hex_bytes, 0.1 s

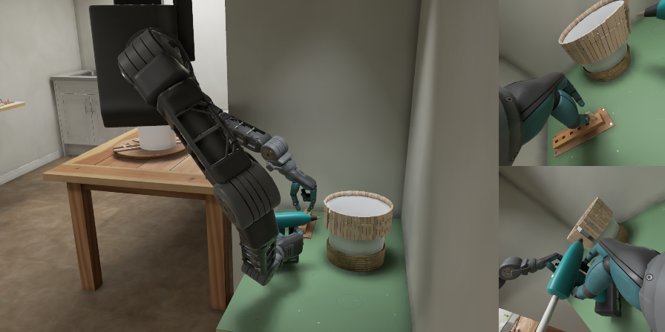R 87 608 1239, -17 7 98, 98 6 17, 34, tips 14 16 124, 14 85 125, 6 45 62, -10 43 56. L 174 637 1470, 0 100 -1, -97 1 26, 10, tips 15 -29 124, 15 -65 125, 7 -43 74, -10 -40 66. Camera 735, 0 31 95, 100 2 0

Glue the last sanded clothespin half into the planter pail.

800800800800800800CDA8008008008008008008008008008008008007F4800839800800800F4E7F380C8007F47F780D7F380080D800800800
